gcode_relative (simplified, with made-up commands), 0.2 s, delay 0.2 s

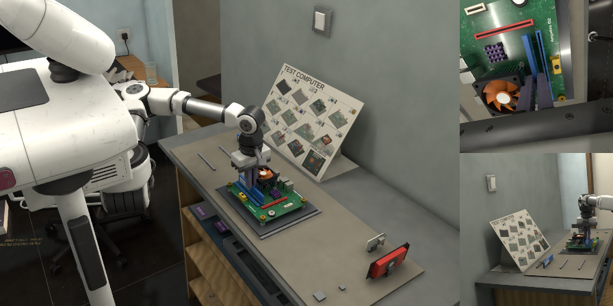R 626 40 79, 3 0 -100, -100 -2 -3, 6. Base. Camera 84 -765 827, 42 72 -55, 86 -50 0

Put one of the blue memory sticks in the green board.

G91 G1 X0.1 Y-0.3 Z2.6 A-0.2 B0.0 C-0.2 S20.7
